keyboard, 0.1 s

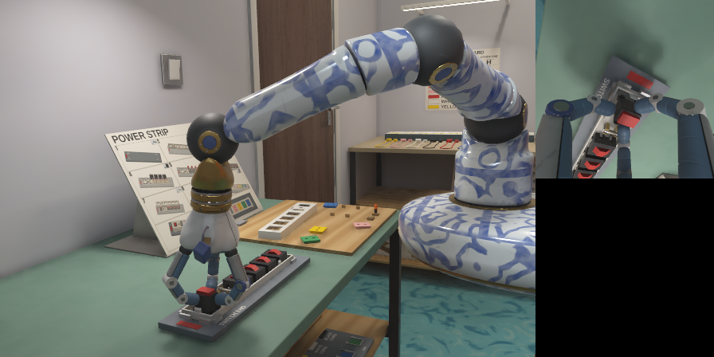R -105 316 680, -10 99 4, -86 -10 50, 30, tips 0 -22 130, 21 10 132, -21 11 132. Base. Camera 348, -1 19 98, 100 4 0

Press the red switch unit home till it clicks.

> z4
